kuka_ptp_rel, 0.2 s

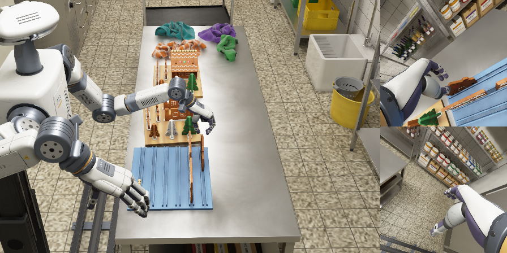R joints 52 117 -26 108 113 -74 5, 365 -507 1430, 0 0 -100, 100 0 0, 96, tips 15 -12 123, 21 106 124, 4 106 125, -13 107 122, -28 104 102. L joints 18 23 -4 98 20 -77 7, 592 315 1024, 0 0 -100, -100 -1 0, 21, tips 15 -29 125, 24 -65 126, 6 -65 126, -10 -40 66, -21 -39 60. Torso joints 898. Base. Camera 511 -1254 2189, 1 81 -59, 100 -1 1

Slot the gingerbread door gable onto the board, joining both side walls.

R: PTP_REL {A1 -0.03, A2 0.01, A3 0.06, A4 0.05, A5 0.00, A6 -0.01, A7 0.06}
L: PTP_REL {A1 -0.83, A2 -0.41, A3 -0.24, A4 -1.02, A5 -0.48, A6 1.83, A7 -0.13}
